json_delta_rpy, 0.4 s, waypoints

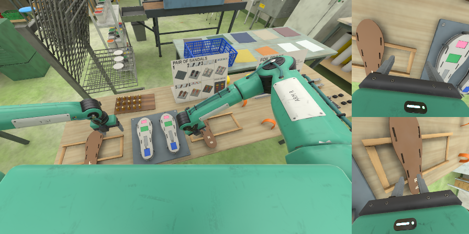R 443 -152 862, 15 -54 -83, 24 -79 56, 35. L 424 359 901, 0 0 -100, 23 -97 0, 86. Base. Head 0 57. Camera 126 2 1507, 55 0 -84, 0 -100 0

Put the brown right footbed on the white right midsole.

{"right": {"position": {"x": 3.2, "y": -23.4, "z": 14.3}, "rotation": {"roll": 20.1, "pitch": 5.4, "yaw": 1.0}, "grip": 0.62}, "left": {"position": {"x": -0.5, "y": -0.6, "z": 0.4}}, "base": {"forward": -0.2, "left": 0.3, "turn_left": 0.0}}
